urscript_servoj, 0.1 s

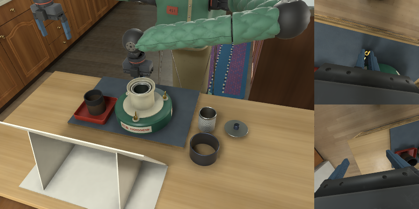R joints 124 66 -105 114 -71 99 -133, 653 -387 224, 0 0 -100, 0 100 0, 110. L joints 104 27 -103 113 -81 79 -94, 655 -35 31, 0 0 -100, -3 100 0, 12. Torso joints 515. Camera 1367 336 663, -67 -29 -68, -34 94 -6
servoj([2.1679, 1.1525, -1.8407, 1.9886, -1.2470, 1.7265, -2.3126]) # right
rq_move(0) # right
servoj([1.8225, 0.4652, -1.7948, 1.9704, -1.4136, 1.3839, -1.6424]) # left
rq_move(227) # left
set_torso([0.515])

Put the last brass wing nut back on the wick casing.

servoj([1.8514, 0.4679, -1.7697, 1.9630, -1.3740, 1.4128, -1.5911]) # left
rq_move(254) # left
